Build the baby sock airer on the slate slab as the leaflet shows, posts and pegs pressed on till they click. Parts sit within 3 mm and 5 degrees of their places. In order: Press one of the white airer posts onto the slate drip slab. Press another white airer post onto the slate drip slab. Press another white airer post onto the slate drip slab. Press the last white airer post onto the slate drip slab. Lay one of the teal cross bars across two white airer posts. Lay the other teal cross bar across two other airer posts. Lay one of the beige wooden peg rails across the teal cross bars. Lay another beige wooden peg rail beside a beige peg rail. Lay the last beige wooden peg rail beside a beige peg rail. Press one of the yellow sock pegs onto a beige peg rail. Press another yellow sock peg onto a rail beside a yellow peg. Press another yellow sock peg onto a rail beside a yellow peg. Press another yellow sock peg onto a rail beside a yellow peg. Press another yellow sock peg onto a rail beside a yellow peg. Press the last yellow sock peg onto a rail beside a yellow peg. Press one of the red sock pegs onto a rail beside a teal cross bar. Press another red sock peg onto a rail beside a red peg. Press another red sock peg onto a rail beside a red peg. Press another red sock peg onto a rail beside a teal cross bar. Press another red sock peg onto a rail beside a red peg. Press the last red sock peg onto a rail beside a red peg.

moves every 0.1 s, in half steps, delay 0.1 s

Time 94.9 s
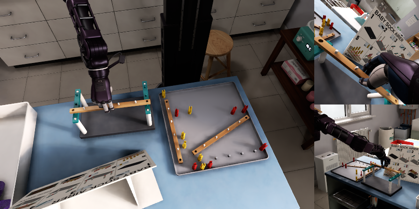C558 R452665352499600498511498401013t513525604i520550605m506551605r491535550l482534546e430594434

R502510501
R502510501
R502510501
R504510502
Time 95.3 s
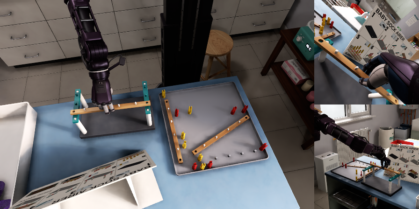C558 R452667352499600498511498401013t513525604i520550605m506551605r491535550l482534546e430596434

R504510502
R502508501
hold
R502498501
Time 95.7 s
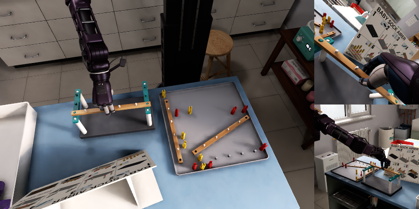C558 R452668352499600498511498401012t513525604i520550605m506551605r491535550l482534546e431597434

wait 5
Rt500504499i500498499
Rt500501500i500499500m500499500
R501498503t500498500i500501500m500502500
Rt500496500i500504500m500504500
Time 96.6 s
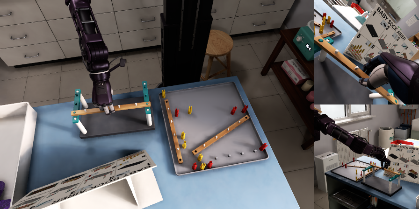C558 R452668352499600498511498401014t513525604i521551606m506551606r491535550l482534546e431597434

Rt500494500i500509500m500508500r500500501
Rt500494500i500509500m500508500r500500502l500500501
Rt500497500i499506500
Rr500500502l500500501
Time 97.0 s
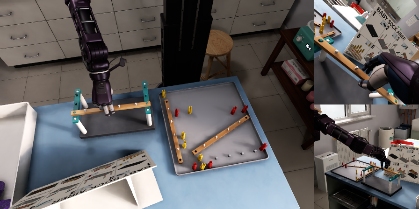C558 R452668352499600498511498401028t513519604i521559606m506559605r492535552l482534546e431596434

Rl500500501
Rr500500502l500500501
Rl500500501
R504498502l500500501
R504496502r500500501l500500501
R502492501
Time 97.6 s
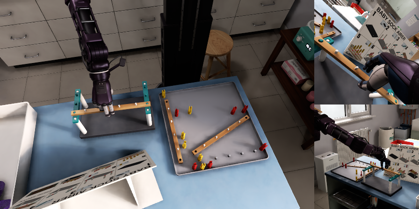C558 R452668352499600498511498401030t513518604i520561605m506561605r492535554l481534548e431596434

R503482499r500499501
R505464498500502500500
R513448495500508500500l501500501
R526436483500520500500l501499502
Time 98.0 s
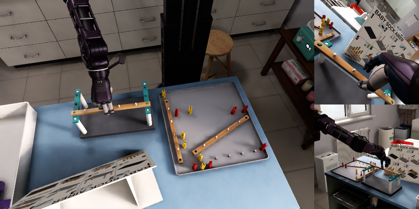C558 R453662352499600498509498400030t513518604i520561605m506561605r492534555l482534549e429593434

R541436474500530500500
R550450467500538500500
R555468466500542500500
R556484469500544500500
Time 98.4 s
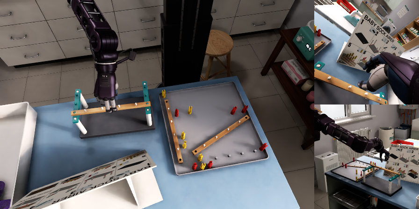C558 R461652346499600498486498401030t513518604i520561605m506561605r492534555l482533550e433599430

R558494474500544500500
R558502478500544500500
R557506482500542500500e554538453
R552510489500536500500e534500447
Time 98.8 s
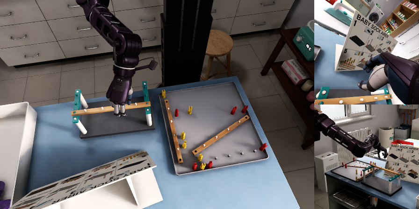C558 R471652342499600499459499409030t513518604i520561605m506561605r492534555l482533550e444610421

R547512491500530500500e511452435
R541514495500528500500e503422428
R536514497500530500500e510408422
R536518502500530500500e525414424
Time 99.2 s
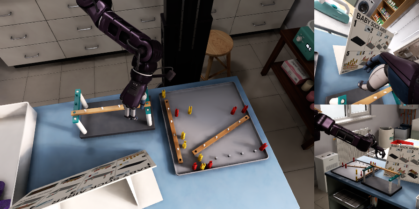C558 R480655340499600499441498419030t513518604i520561605m506561605r492534555l482533550e447599408

R540520503502532501500e542422422
R548526504502536501500e565432421
R553532507502542501500e586446421
R556540510500544500500e595464431
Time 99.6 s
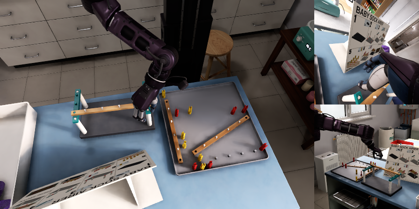C558 R488660340499600499424499435030t513518604i520561605m506561605r492534555l482533550e458586393

R557544514500544500500e595486446
R559552520500544500500e599508458
R559562524500544500500e604524467
R560576529502542501500e608538479
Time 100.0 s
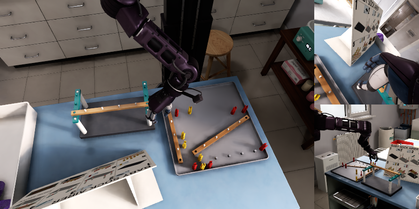C558 R499670343499600499408499460030t513518604i520561605m506561605r492534555l482533550e477586384

R556582527500540500500e600554493
R545584523500530500500e581564507
R529578518500520500500
R514562512500510500500
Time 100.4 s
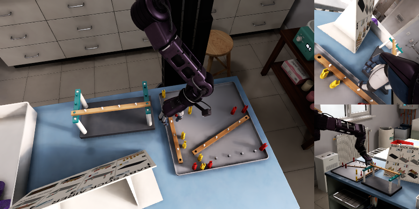C558 R507686347499600500402499481030t513518604i520561605m506561605r492534555l482533550e494597384

R508544507500506500500
R505522504
R503508503
hold
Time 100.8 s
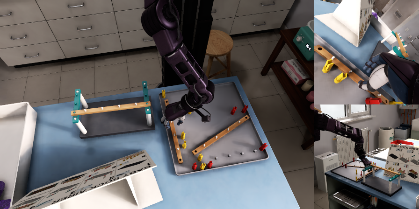C558 R508692348499600500401499483030t513518604i520561605m506561605r492534555l482533550e498602386

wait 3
R501498503
hold
hold
R501504503t500505500i500494500m500495500
R503510503497500501500
R503514503i500494500m500495500
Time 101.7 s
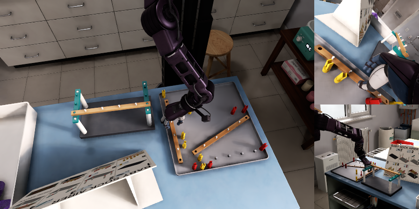C558 R508693348499600500401499483025t513521604i520558606m506558605r492534555l482533550e498603386

R504514502t500504500i500494500m500494500
R502514501i500494500m500494500
R501514503t500504500i500494500m500494500
R501512503t500504500m500495500
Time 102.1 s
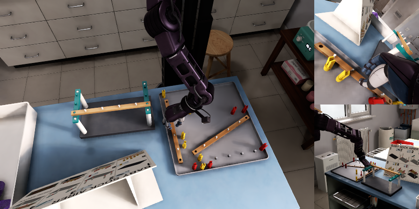C558 R508696348498600499401498483013t513525604i520550606m506551606r492534555l482533550e500606388

R502510501t500504500
Rt500504500
R503504503t500503499i500498499m500498499l500500499
Rt500504499i500497499m500498499r500500498l500500498
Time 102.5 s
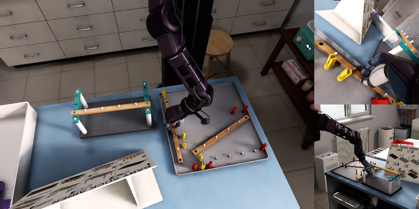C558 R508698348498600499401498483005t513530604i520547606m506547606r492534555l482533550e501607389

R501500503t500501500i500501500m500501500r500501500l500499500
Ri500501500r500500501l500500501
Rr500500501
hold
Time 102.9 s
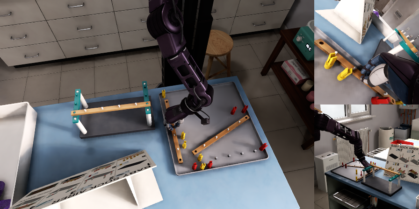C558 R508698348498600499401498483003t513531604i520547605m506547605r492534556l482533550e501607389

hold
R502500501
R502502501502500501500
R505502504
R507502505
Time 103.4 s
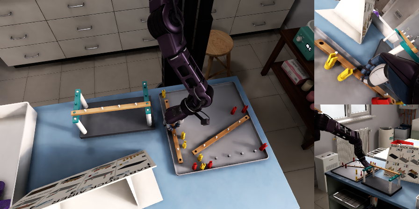C558 R508698348498600500401498483003t513531604i520547605m506548605r492534556l482533550e502608389

R509502504
R509502504
R511502505
R509502504
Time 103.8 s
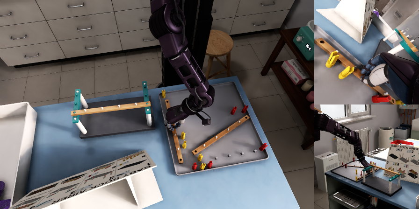C558 R509698348498600500401498483003t513531604i520547605m506547605r492534556l482533550e503608389

R507502503
R506502502m499499500
Ri500501501
hold
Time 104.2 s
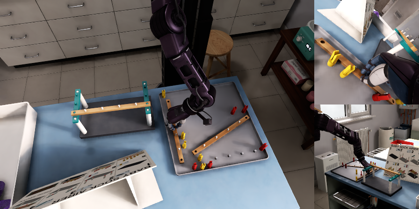C558 R510698348498600500401498483003t513531604i520547605m505547605r492534556l482533550e503608389

R503502503
Rm501501500
R502498501t500494500i501508500m501507500
R501496503t500487500i502517500m500514500
R501490503i501519499m500512500
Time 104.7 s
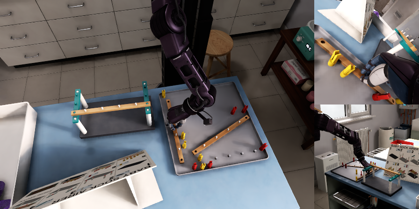C558 R510698348498600500401498483010t513528604i520551606m505551605r492534556l482533550e503608389

R501482503498500499500i499508499
R501474503i499500500
R499474502i499497500
R499480502
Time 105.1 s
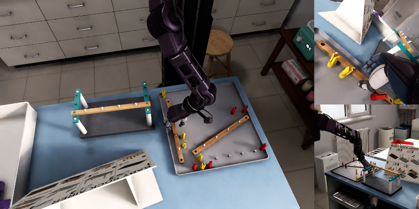C558 R510695348498600499401498483030t513518604i520562605m505560605r492534556l482533550e500605387

R499488502i500499500
R501494503
R501496503
hold
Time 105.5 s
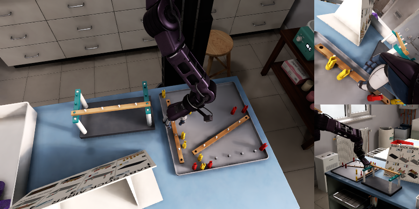C558 R510693348498600499401498483030t513518604i520561605m505560605r492534556l482533550e499603387

hold
hold
R500520500t500504500i500496500m500495500
R498540499
R499544502500502500500t500504500i500496500m500495500
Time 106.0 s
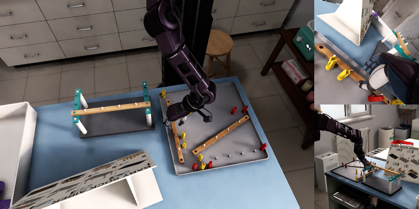C558 R509696348498600500401498483024t513521604i520558605m505557605r492534556l482533550e501607388

R499530502500502500500t500504500i500496500m500495500
R501514503i500496500m500495500
R501506503t500503500i500496500m500495500
Rt500503500i500495500m500495500
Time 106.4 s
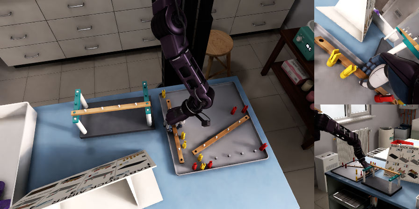C558 R509700348498600500401498484016t513524604i520553605m505551605r492534556l482533550e504610391

Rt500499500i500495500m500500499
Ri500495500m500501500
Rt500502500i500499500m500498500
Rt500508498i499499499m500496499r500500499l500500499
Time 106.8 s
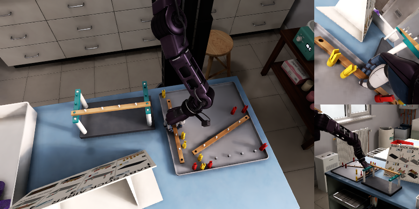C558 R509701348498600500401498484015t513523605i520549606m505551605r492534556l482533550e504611391

R502488501r500500497l500500498
R502470501
R502442501t500506499i500497499m500496499l501500498
R502418501t500505499r500500498l501500498e455428462
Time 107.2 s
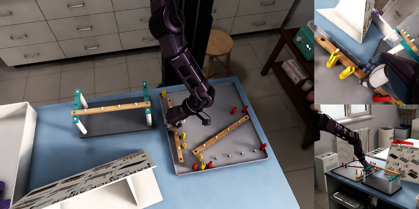C558 R509696348498600500401498484013t513525604i520551605m506550605r492534553l482533548e500606388

R498398499500498500500e456404459
R496384500500496500500e460388460
R484380498502490501500e456380469
R466384493502480501500r500501499l500501499e440390482
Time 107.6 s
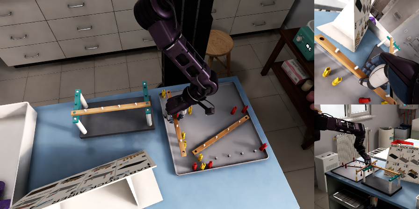C558 R508675347499600499402498481013t513525604i520550605m506550606r492534551l482533547e492587381

R451398489502470501500e428402497
R443416487502462501500
R441438491502458501500
R440452493500458500500
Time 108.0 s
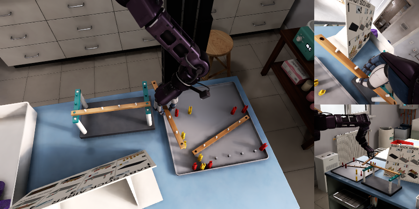C558 R498659345499600499409499459013t513525604i520550605m506550606r492534551l482534546e477570382

R441462496500458500500
R442470498500458500500e418478536
R445476503500458500500e413496544
R443480507500458500500e406508555
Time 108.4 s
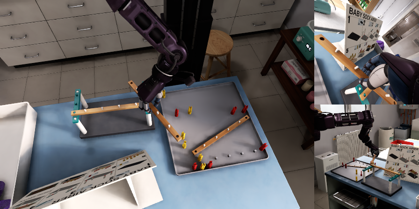C558 R486653344499600499424499435013t513525604i520550605m506550606r492535551l482534546e462565388

R443486512500458500500e408516562
R445490512500458500500e411520570
R446494517500458500500
R447496519498458499500
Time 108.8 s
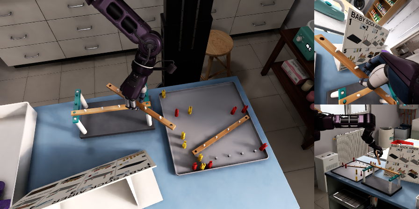C558 R475651346499600499445499416013t513525604i520550605m506550606r492535551l482534546e445568401

R450498523498458499500
R448504526500458500500
R447508528500458500500
R448510533500458500500
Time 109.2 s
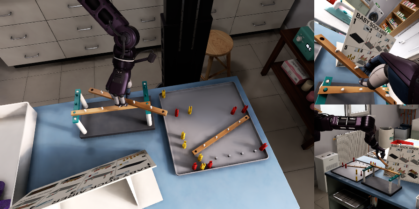C558 R465651350499600499471499404013t513525604i520550605m506550606r492535551l482534546e434569414

R451514536500458500500
R451522541500458500500
R454528539500460500500
R457538541500462500500
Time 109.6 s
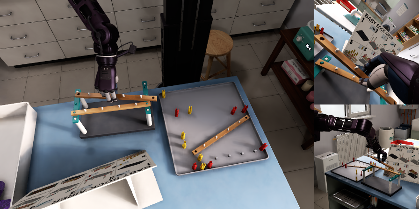C558 R455655357500600499498499400013t513525604i520550605m506550606r492535551l482534546e428571427

R469540533500470500500
R482538523500482500500t501506499i500498500m499496498
R494528510500492500500
hold
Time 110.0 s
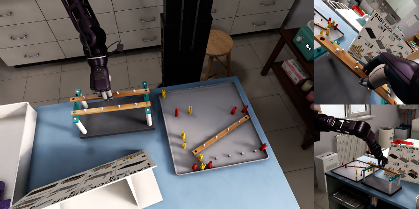C558 R451662362500600499513499401013t513525605i520550606m505549605r492534551l482534546e427573430

R502504501
hold
hold
R502498501500498500500
R502500501501494498500
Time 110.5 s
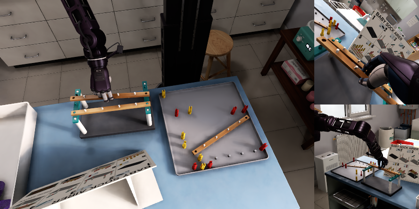C558 R451663362500600499513499401013t514525605i520550606m505549605r492535551l482534546e427573430

R500502500499490497500
R502506501499490497500
R502508501
R502510501
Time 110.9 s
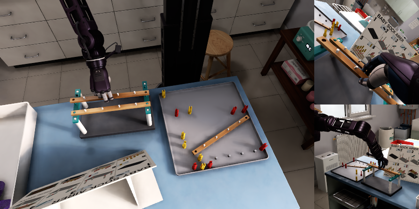C558 R450664362502600498519498402013t514525605i520550606m505549605r492535551l482534546e427573429

R502510501
R504510502
R504510502e503512499
R502510501e501514503
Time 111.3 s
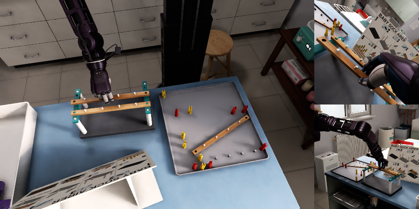C558 R451666362502600499519498402013t514525605i520550606m505549605r492534551l482534546e427575428

R499510502
R502510501
R504510500
hold
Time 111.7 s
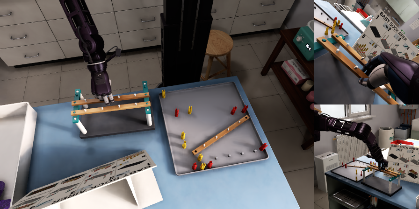C558 R450668362502600499519498402013t514525605i520550606m505549605r492535551l482534546e428576428

R502498501
hold
hold
hold
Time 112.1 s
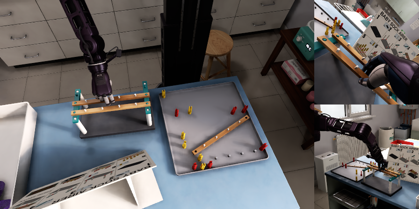C558 R451668362502600499519498402013t514525605i520550606m505549605r492535551l482534546e428576428

Rt499506498i499497499m500498499
hold
Rt499505499i499498499
Rt500502500i500499500m500499500
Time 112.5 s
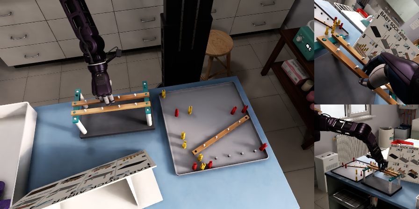C558 R451668362502600499519498402013t513525604i520550606m505549605r492535551l482534546e428576428

R502498501t501499500i500501500m500501500
Rt501497500i500503500m500503500
Rt500495500i500505500m500505500
Rt500492500i500510500m500510500r500500502l500500501
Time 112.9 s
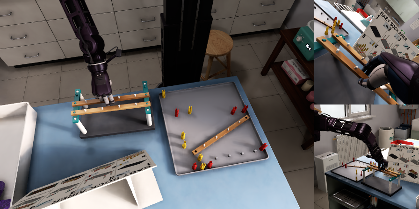C558 R450668362502600499519498402019t514521605i520553606m505552605r492535551l482534546e428576428

Rt499496500i500508500l500499502
Rl500499502
Ri500501500m500504500r500500502l500499502
Rt500501500l500499502
Rr500500502l500500501
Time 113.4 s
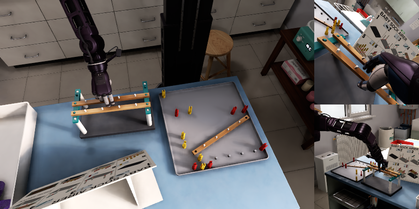C558 R450668362502600498519498402030t513518605i520561606m505560605r492534554l482533549e428576428

R502498501l500500501
Rm500503501
R502494501r500499501
R503490499
R505474498e495496517
